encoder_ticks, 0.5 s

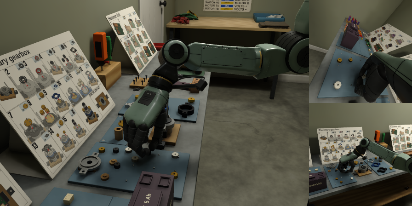R joints 6 14 83 30 -69 -50, 645 56 17, 4 4 -100, 76 64 6, 0, tips 23 41 129, 25 67 131, 8 53 86, -13 48 76. Torso joints 766. Camera 753 659 437, -19 -89 -42, -98 21 0
2112,2204,2993,2388,1262,1482,0,23,41,129,25,67,131,8,53,86,-13,48,76,766

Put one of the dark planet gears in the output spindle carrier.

2115,2205,3010,2388,1243,1484,0,23,46,127,26,62,129,8,53,79,-13,49,71,766
